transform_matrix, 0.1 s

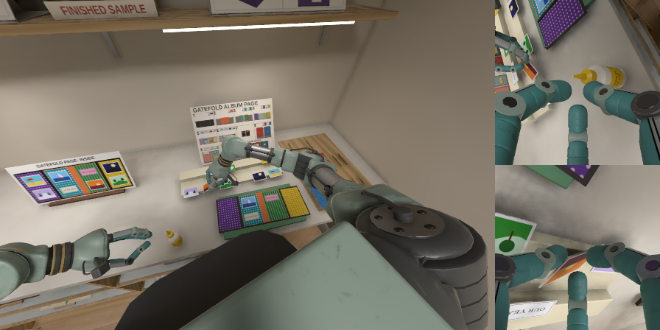R 546 -99 59, 10 46 -88, 19 86 47, 19, tips 0 -18 146, 15 9 145, -14 8 145. L 374 154 178, 10 -74 -67, -90 21 -37, 14, tips 0 15 147, 13 -7 147, -14 -7 147. Base. Head -29 49. Camera 95 -36 685, 58 -32 -75, -48 -88 0
right matrix: -0.977 0.186 0.100 0.546 0.211 0.862 0.461 -0.099 -0.001 0.471 -0.882 0.059; gripper: 0.019; thumb: 0.000 -0.018 0.146; index: 0.015 0.009 0.145; middle: -0.014 0.008 0.145
left matrix: -0.415 -0.904 0.100 0.374 -0.641 0.213 -0.737 0.154 0.645 -0.370 -0.668 0.178; gripper: 0.014; thumb: 0.000 0.015 0.147; index: 0.013 -0.007 0.147; middle: -0.014 -0.007 0.147
base: 0.000 0.000 0.000
head: -0.498 0.850

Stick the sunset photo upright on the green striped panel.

right matrix: -0.978 0.186 0.099 0.546 0.211 0.862 0.461 -0.099 0.000 0.472 -0.882 0.093; gripper: 0.016; thumb: 0.000 -0.017 0.146; index: 0.013 0.008 0.145; middle: -0.013 0.007 0.144
left matrix: -0.416 -0.904 0.100 0.374 -0.642 0.213 -0.737 0.154 0.645 -0.371 -0.669 0.178; index: 0.014 -0.007 0.146; middle: -0.014 -0.007 0.146
